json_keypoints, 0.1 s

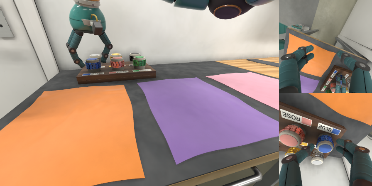R 590 36 865, 28 13 -95, -39 92 1, 58, tips 0 -38 146, 12 36 146, -12 36 147. L 431 208 931, 0 0 -100, 94 33 0, 61, tips 0 40 145, 12 -39 147, -12 -38 147. Base. Head -14 29. Camera 185 -23 945, 85 -22 -48, -25 -97 0
{"right": {"points": [555.9, 20.0, 978.9, 605.1, 0.2, 864.5, 574.8, 71.7, 865.5], "thumb": [0.0, -38.3, 145.7], "index": [11.5, 36.4, 146.3], "middle": [-11.5, 36.4, 146.7]}, "left": {"points": [431.5, 208.1, 1051.1, 469.4, 221.2, 930.9, 392.7, 194.0, 931.3], "thumb": [0.0, 39.8, 145.4], "index": [11.5, -39.1, 146.7], "middle": [-11.5, -38.5, 146.8]}, "base": [0.0, 0.0, 0.000], "head": [-0.251, 0.498]}

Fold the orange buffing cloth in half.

{"right": {"points": [554.9, 18.7, 1004.9, 604.5, -0.3, 890.5, 572.9, 70.8, 891.5], "thumb": [0.0, -38.0, 145.7], "index": [11.5, 36.5, 146.3], "middle": [-11.5, 37.5, 146.7]}, "left": {"points": [431.4, 208.1, 1051.1, 469.7, 221.3, 930.9, 392.2, 193.9, 931.3], "thumb": [0.0, 40.6, 145.5], "index": [11.5, -39.4, 146.7], "middle": [-11.5, -39.3, 146.8]}, "base": [0.1, -0.1, 0.000], "head": [-0.253, 0.498]}
